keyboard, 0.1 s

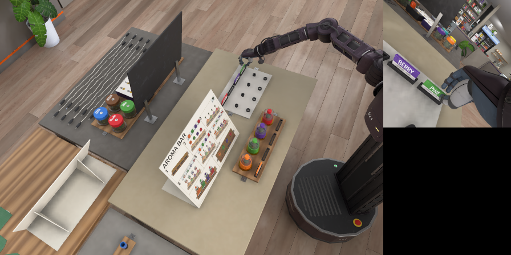R 205 1150 1161, -12 99 6, -87 -14 48, 11, tips 13 29 103, 20 53 105, 5 52 104, -8 34 55, -18 33 49. Base. Camera 1201, -7 83 55, 100 8 0

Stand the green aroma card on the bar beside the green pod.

> f2 x9 thumb 1 8 -2 index -1 -4 -1 middle 0 -4 -1 ring 0 0 -2 little 1 0 -2
